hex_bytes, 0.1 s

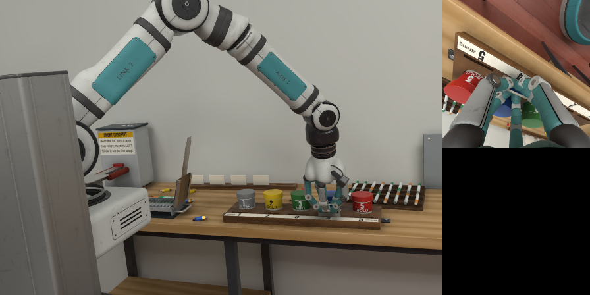R 240 381 1080, 7 98 18, -73 -8 68, 10, tips 0 -13 145, 6 -3 142, 9 9 144, -8 11 144, -14 -2 145. Base. Camera 427, -2 18 98, 100 9 0

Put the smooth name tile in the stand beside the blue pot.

800800800800800800FFF800800800800800800800800800800800800800800800800800800
